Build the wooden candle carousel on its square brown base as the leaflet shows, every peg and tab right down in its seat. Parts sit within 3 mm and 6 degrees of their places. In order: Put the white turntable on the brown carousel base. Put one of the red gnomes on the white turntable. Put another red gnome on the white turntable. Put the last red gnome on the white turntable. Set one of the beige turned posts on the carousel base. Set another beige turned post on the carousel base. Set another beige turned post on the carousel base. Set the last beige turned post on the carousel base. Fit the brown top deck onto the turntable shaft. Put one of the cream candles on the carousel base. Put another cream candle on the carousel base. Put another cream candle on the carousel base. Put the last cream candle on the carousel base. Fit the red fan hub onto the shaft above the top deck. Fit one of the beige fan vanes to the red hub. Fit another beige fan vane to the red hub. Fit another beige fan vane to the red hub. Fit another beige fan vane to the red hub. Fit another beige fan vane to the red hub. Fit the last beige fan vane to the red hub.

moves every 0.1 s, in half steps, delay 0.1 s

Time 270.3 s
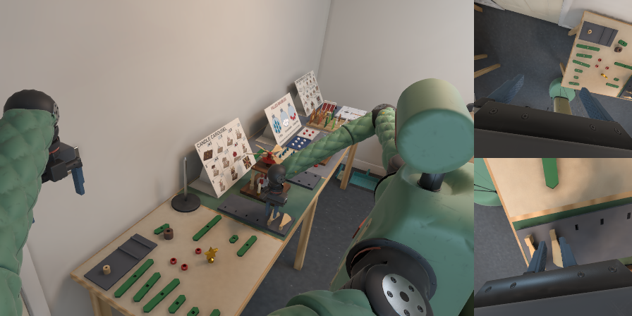C530 R553749547498600496413500549026e663633572 L407624396500600500551500586110e448597279

hold
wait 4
R501514497500498500500
R499532498
R499540498
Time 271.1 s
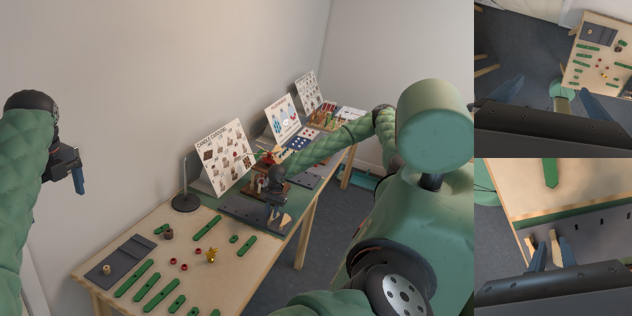C530 R552751547498600496412500548026e661634573 L407624396500600500551500586110e448597279

R502534499
R502528499
R502520496
R502510496
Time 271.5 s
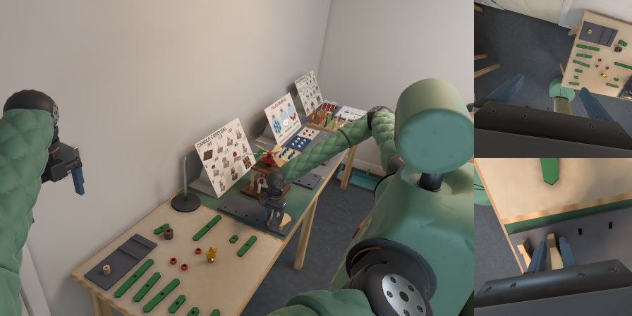C530 R552758548498600495412500548026e659636573 L407624397500600500551500586110e448597279

hold
R502498499
R502498499500500500474
hold
hold
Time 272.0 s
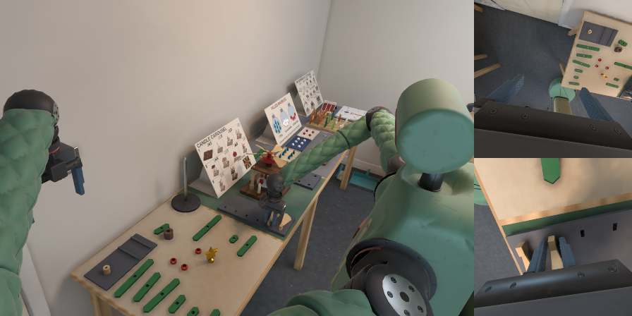C530 R552760547498600495412500548026e658636573 L407624396500600500551500586110e448597279

hold
hold
hold
hold
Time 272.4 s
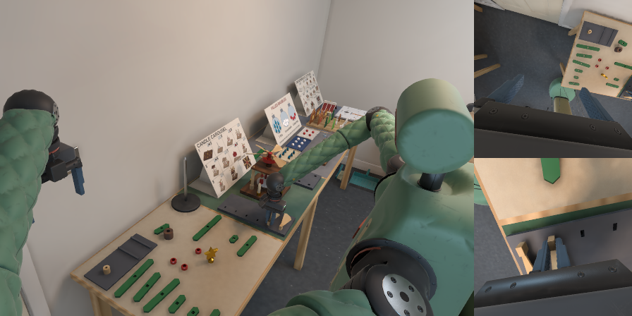C530 R552760547498600495412500548012e658636573 L407624396500600500551500586110e448597279

R501494497503500498500
R501492497506500498500
R501488497
R501484497
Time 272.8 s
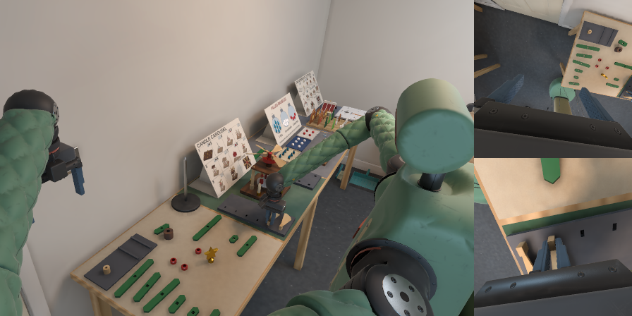C530 R552759547499600497412500548012e657636573 L407624396500600500551500586110e448597279

R502480499
R502480499
R502482499
R499486498e481494504
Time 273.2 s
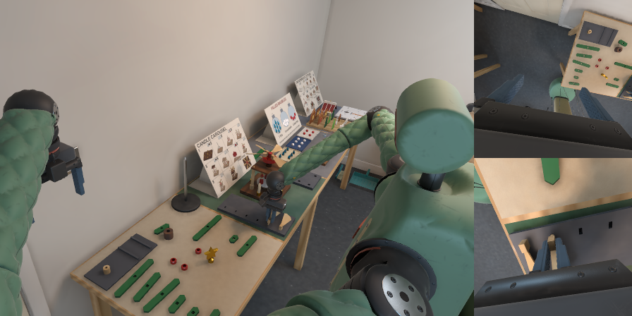C530 R552756547499600498412500548012e659635573 L407624396500600500551500586110e448597279

R499490498e483494504
hold
hold
hold
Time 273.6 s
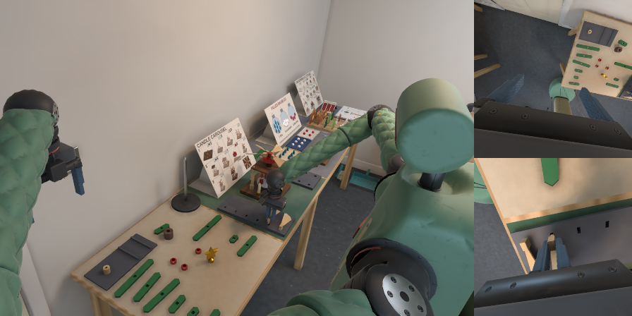C530 R552755547499600498412500548012e659634573 L407624396500600500551500586110e448597279

R502474499
R502448499
R501420502500502500500
R504404509499504498500
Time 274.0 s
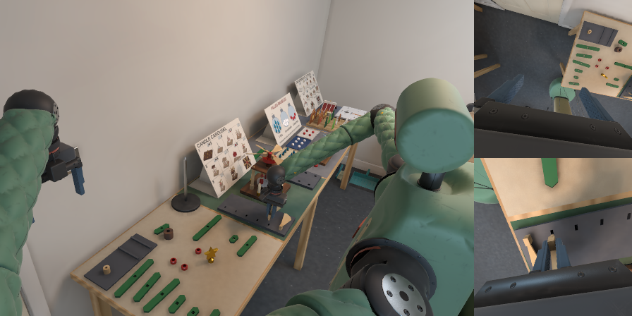C530 R552748547499600498412500548012e661633573 L407624397500600500551500586110e448597279

R504392524499512498500
R507390539502520499500
R508394553502528499500
R508400568500532500500
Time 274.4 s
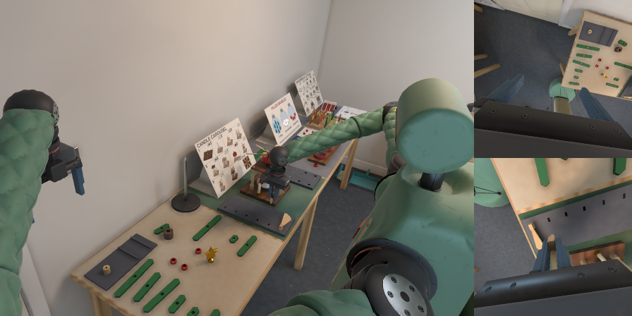C530 R553724555499600499419500559012e673628569 L407624396500600500551500586110e448597279

R509408579499536498500
R510420585502538499500
R513428589502540499500
R513434593502540499500
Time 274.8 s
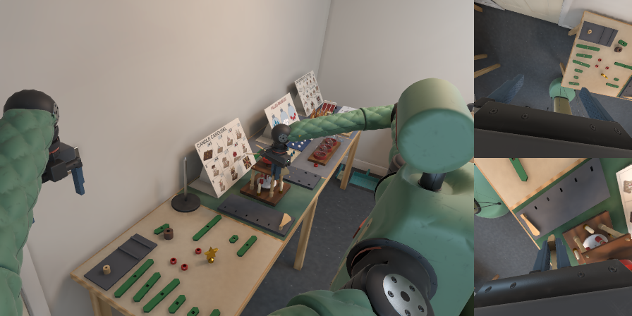C530 R555709571499600499435500576012e679626567 L407624396500600500551500586110e448597279

R512444591501540497500
R513450596502540499500
R512456594502540499500e483488507 Le495502511
R513460593502540499500
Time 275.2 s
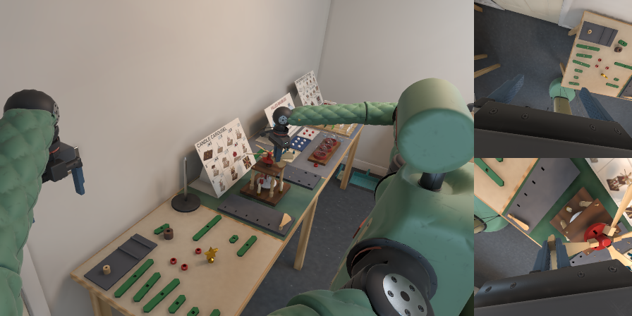C530 R558699590499600499460501591012e681625566 L407624397500600500551500586110e448597279

R511464590502540499500
R511470587502538499500
R510480571502532499500
R508484558502528499500
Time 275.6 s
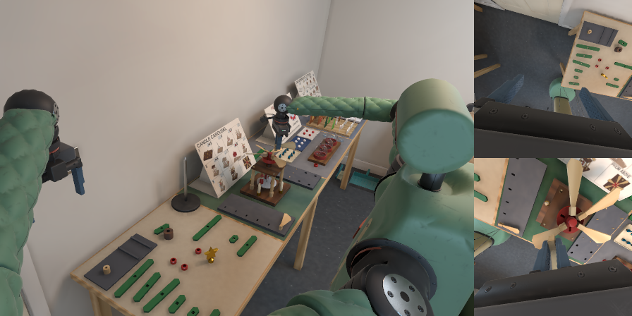C530 R560693609500600499485501599012e680624567 L407624397500600500551500586110e448597279

R507488546500522500500
R505492535500518500500
R505498528502512499500
R503506522502508499500
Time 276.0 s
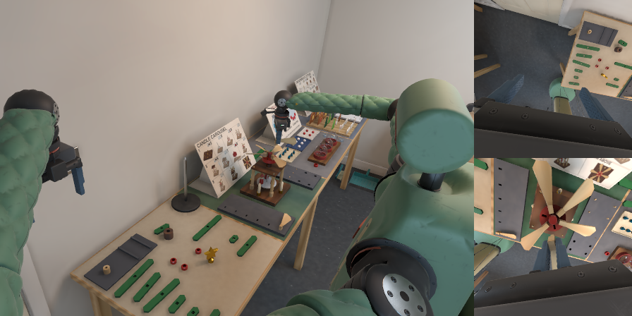C530 R561692619500600499502501600012e677623568 L407624396500600500551500586110e448597279

R502520510
R501530502
R501530497
R501522497
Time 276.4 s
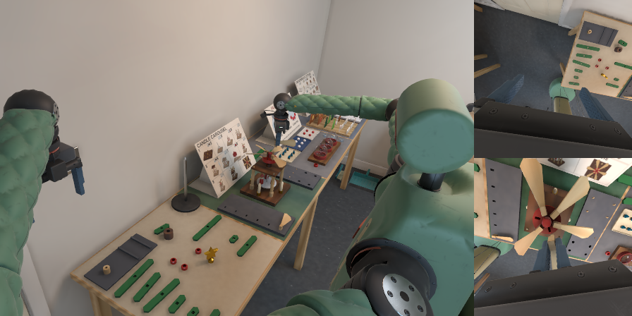C530 R561697621500600499503501600012e676624568 L407624396500600500551500586110e448597279

R502512496
hold
hold
hold
hold
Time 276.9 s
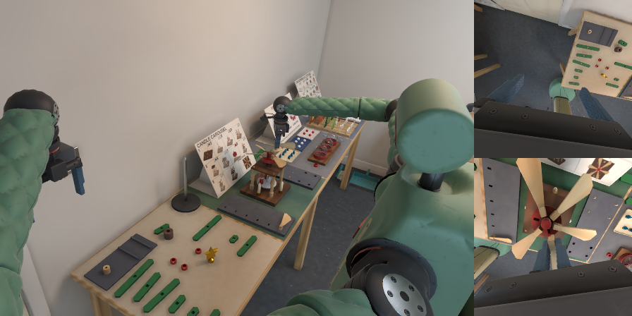C530 R561699621500600499503501600012e675624569 L407624397500600500551500586110e448597279

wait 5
R500504490496500501500
R501514484490500500500
R501522484
R500526490496500501500
R501524494
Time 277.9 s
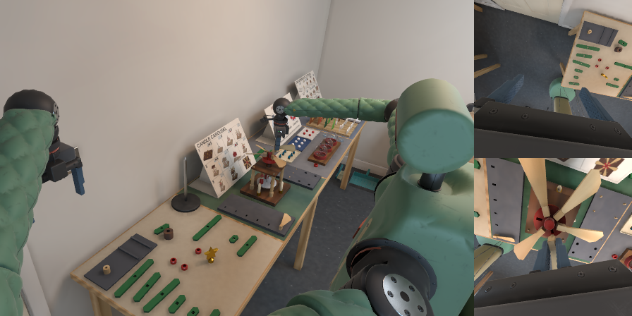C530 R561702619501600495503505600012e675625569 L407624396500600500551500586110e448597279

R502522496
R501518497
R501514497
R501510497e477496509
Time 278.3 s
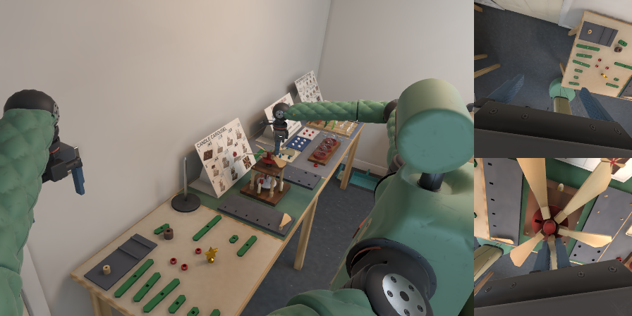C530 R561708619500600494503506600012e674626569 L407624396500600500551500586110e448597279

R501510497 Le492508513
R499510496
R502514496
R501506497
